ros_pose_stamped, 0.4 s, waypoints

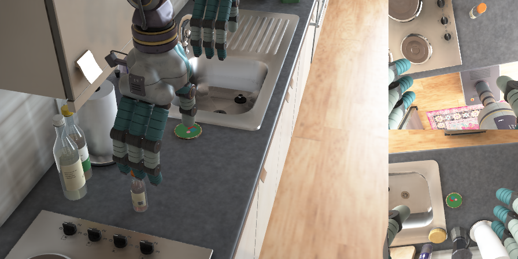R 726 -260 363, -3 6 -100, 8 100 6, 169, tips 0 -103 232, 37 95 234, 0 95 234, -37 95 234. L 706 265 370, 0 0 -100, -19 -98 0, 169, tips 0 103 233, 37 -95 235, 0 -95 235, -37 -95 235. Camera 367 1034 1028, 27 -75 -60, -95 -31 -3
right_pose: {position: {x: 0.7259, y: -0.2602, z: 0.3631}, orientation: {x: -0.039, y: -0.999, z: -0.030, w: 0.017}}
right_gripper: {position: 0.1695}
right_thumb: {thumb_x: 0.0000, thumb_y: -0.1028, thumb_z: 0.2320}
right_index: {index_x: 0.0368, index_y: 0.0950, index_z: 0.2344}
right_middle: {middle_x: 0.0000, middle_y: 0.0950, middle_z: 0.2344}
right_ring: {ring_x: -0.0368, ring_y: 0.0950, ring_z: 0.2344}
left_pose: {position: {x: 0.7062, y: 0.2647, z: 0.3700}, orientation: {x: 0.995, y: -0.095, z: -0.001, w: 0.000}}
left_gripper: {position: 0.1691}
left_thumb: {thumb_x: 0.0000, thumb_y: 0.1027, thumb_z: 0.2325}
left_index: {index_x: 0.0368, index_y: -0.0947, index_z: 0.2348}
left_middle: {middle_x: 0.0000, middle_y: -0.0947, middle_z: 0.2348}
left_ring: {ring_x: -0.0368, ring_y: -0.0947, ring_z: 0.2348}

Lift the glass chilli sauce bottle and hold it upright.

right_pose: {position: {x: 0.7354, y: -0.2254, z: 0.3431}, orientation: {x: -0.125, y: -0.984, z: -0.109, w: 0.057}}
right_gripper: {position: 0.1390}
right_thumb: {thumb_x: 0.0000, thumb_y: -0.0894, thumb_z: 0.2313}
right_index: {index_x: 0.0369, index_y: 0.0750, index_z: 0.2344}
right_middle: {middle_x: 0.0000, middle_y: 0.0750, middle_z: 0.2344}
right_ring: {ring_x: -0.0369, ring_y: 0.0750, ring_z: 0.2344}
left_pose: {position: {x: 0.7027, y: 0.2427, z: 0.3650}, orientation: {x: 0.955, y: -0.298, z: -0.001, w: 0.000}}
left_gripper: {position: 0.1411}
left_thumb: {thumb_x: 0.0000, thumb_y: 0.0900, thumb_z: 0.2316}
left_index: {index_x: 0.0369, index_y: -0.0770, index_z: 0.2348}
left_middle: {middle_x: 0.0000, middle_y: -0.0770, middle_z: 0.2348}
left_ring: {ring_x: -0.0369, ring_y: -0.0770, ring_z: 0.2348}
